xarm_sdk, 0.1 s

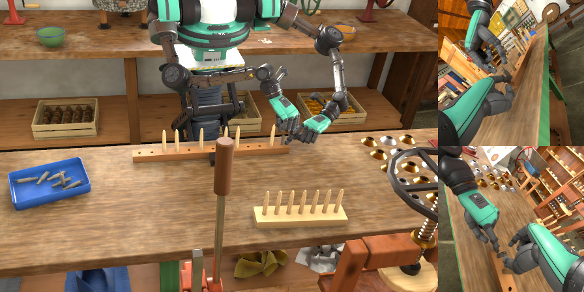R 555 121 88, 0 1 -100, 84 55 1, 13, tips 15 27 124, 15 66 125, 7 43 74, -10 40 66, -21 39 59. L 542 199 4, 15 -37 -92, -37 84 -40, 0, tips 32 -78 95, 30 -116 119, 5 -40 64, -10 -38 59, -22 -37 55. Base. Camera 1654 -501 913, -76 26 -59, 29 96 6
right.set_servo_cartesian([554.8, 120.7, 87.5, 179.7, -0.3, 123.2])
right.set_gripper_position(115)
right.move_thumb(14.7, 26.9, 123.7)
right.move_index(15.1, 66.5, 125.2)
right.move_middle(6.6, 43.3, 73.9)
right.move_ring(-9.8, 40.1, 66.3)
right.move_little(-21.3, 38.9, 59.2)
left.set_servo_cartesian([541.5, 199.1, 3.6, -156.5, -0.7, -156.6])
left.set_gripper_position(0)
left.move_thumb(32.3, -77.8, 94.6)
left.move_index(29.8, -115.9, 118.5)
left.move_middle(5.3, -39.7, 64.0)
left.move_ring(-9.5, -37.7, 58.7)
left.move_little(-22.0, -37.4, 54.8)
base.move(0.0, 0.0, 0.0)

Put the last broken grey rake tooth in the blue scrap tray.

right.set_servo_cartesian([556.2, 121.2, 62.5, 179.9, -0.8, 122.7])
right.set_gripper_position(79)
right.move_thumb(14.7, 29.5, 123.8)
right.move_index(15.1, 62.6, 125.2)
right.move_middle(6.6, 43.4, 74.1)
right.move_ring(-9.8, 40.1, 66.4)
right.move_little(-21.3, 38.8, 58.6)
left.set_servo_cartesian([538.5, 203.1, -16.8, -160.7, -0.5, -156.7])
left.move_thumb(32.2, -77.9, 94.4)
left.move_index(24.8, -77.6, 126.2)
left.move_middle(5.3, -39.8, 63.9)
left.move_ring(-9.5, -37.7, 58.6)
left.move_little(-21.9, -37.4, 54.7)
base.move(-0.1, 0.1, 0.0)
